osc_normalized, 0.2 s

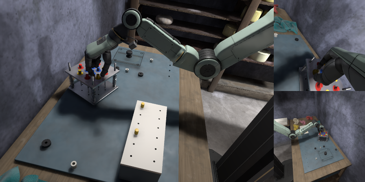R 765 64 1024, 3 1 -100, 91 42 4, 9, tips 20 36 149, 21 76 150, 8 52 89, -13 48 80. Base. Camera 547 664 1493, 5 -75 -66, -98 -17 12

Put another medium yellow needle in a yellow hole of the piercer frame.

[-0.004, 0.006, 0.071, 0.000, 0.000, 0.000, 0.85, 0.000, 0.000, 0.000, 0.000, 0.000, 0.000, 0.000, 0.000, 0.000, 0.000, 0.000, 0.000, 0.000, 0.000, 0.000]
